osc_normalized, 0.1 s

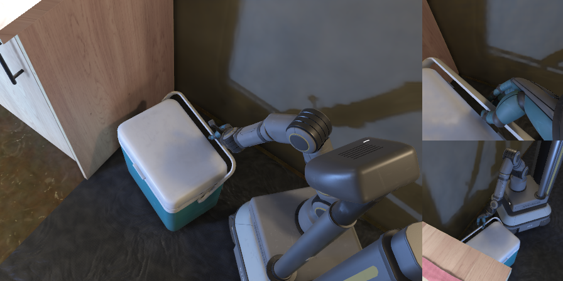R 447 241 349, 27 55 -79, 59 -74 -32, 15, tips 13 24 104, 18 54 105, 4 49 104. Camera -233 495 1638, 45 -16 -88, -22 -97 7

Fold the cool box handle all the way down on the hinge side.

[0.017, -0.036, -0.108, 0.025, 0.020, -0.019, 0.76, 0.001, 0.007, -0.003, 0.000, 0.000, 0.000, 0.000, 0.000, 0.000]
